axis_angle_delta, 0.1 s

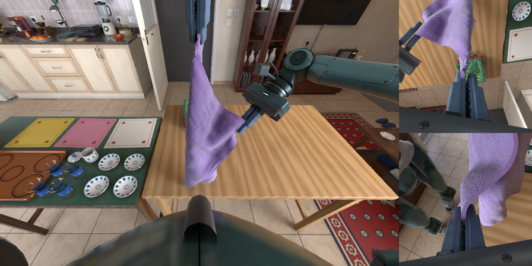R 412 -115 1145, -37 63 -68, 86 52 1, 3. L 409 3 1371, 30 1 -95, 34 93 12, 3. Base. Head 0 45. Camera 111 0 1429, 71 0 -71, 0 -100 0

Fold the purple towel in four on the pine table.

right position: 0.2 -0.1 0.9; rotation: -0.41 -0.41 -0.82 4.9; gripper: 0.0
left position: 0.3 0.9 -0.3; rotation: -0.32 0.00 0.95 7.9; gripper: 0.0
base: 0.0 0.0 0.0
